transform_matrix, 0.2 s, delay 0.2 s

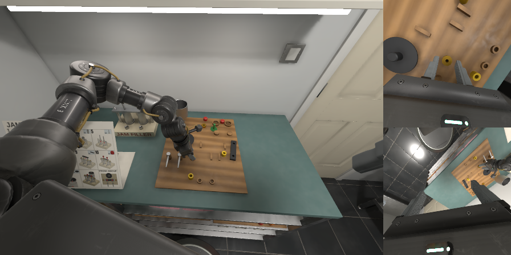R 266 -184 488, 11 16 -98, 20 96 18, 110. L 491 169 53, 18 -29 -94, -84 -54 0, 39. Base. Head 21 46. Camera 125 28 645, 64 25 -72, 36 -93 0
right matrix: -0.973 0.199 0.112 0.266 0.216 0.964 0.157 -0.184 -0.077 0.177 -0.981 0.488; gripper: 0.110
left matrix: 0.509 -0.842 0.180 0.491 -0.792 -0.540 -0.286 0.169 0.338 0.003 -0.941 0.053; gripper: 0.039
base: 0.000 0.000 0.000
head: 0.371 0.808

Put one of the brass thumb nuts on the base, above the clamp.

right matrix: -0.973 0.199 0.112 0.266 0.215 0.964 0.157 -0.183 -0.077 0.177 -0.981 0.488
left matrix: 0.508 -0.842 0.183 0.490 -0.790 -0.540 -0.291 0.166 0.343 0.003 -0.939 0.051
head: 0.369 0.807
